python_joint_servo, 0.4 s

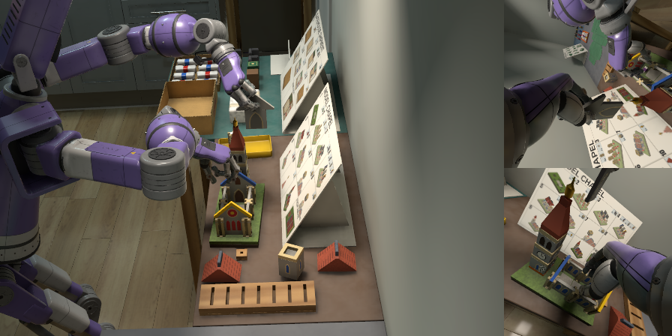R joints 117 59 -103 131 -135 91 -74, 468 -226 150, 6 -2 -100, 86 -51 6, 25, tips 15 27 124, 23 67 126, 7 67 125, -10 40 66. L joints 121 -2 -81 51 118 -57 -89, 595 -204 325, 54 -35 -77, 55 84 0, 1, tips 16 -38 124, 23 -54 125, 9 -54 125, -9 -34 65. Torso joints 453. Base. Camera -103 -1550 1166, 37 74 -57, 87 -49 -7
right.servo_j([2.038, 1.027, -1.795, 2.285, -2.355, 1.585, -1.292])
right.gripper.move(0.025)
right.move_thumb(0.015, 0.027, 0.124)
right.move_index(0.023, 0.067, 0.126)
right.move_middle(0.007, 0.067, 0.125)
right.move_ring(-0.010, 0.040, 0.066)
left.servo_j([2.119, -0.032, -1.417, 0.887, 2.067, -0.990, -1.558])
left.gripper.move(0.001)
left.move_thumb(0.016, -0.038, 0.124)
left.move_index(0.023, -0.054, 0.125)
left.move_middle(0.009, -0.054, 0.125)
left.move_ring(-0.009, -0.034, 0.065)
torso.move(0.453)
base.move(0.000, 0.000, 0.000)

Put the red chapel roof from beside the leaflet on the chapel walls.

right.servo_j([2.173, 1.402, -1.719, 2.399, -2.195, 1.497, -1.653])
right.gripper.move(0.026)
right.move_index(0.023, 0.067, 0.125)
right.move_ring(-0.010, 0.040, 0.067)
left.servo_j([2.072, 0.000, -1.584, 1.204, 1.960, -0.715, -1.325])
left.gripper.move(0.000)
left.move_thumb(0.019, -0.065, 0.111)
left.move_index(0.021, -0.041, 0.119)
left.move_middle(0.006, -0.041, 0.118)
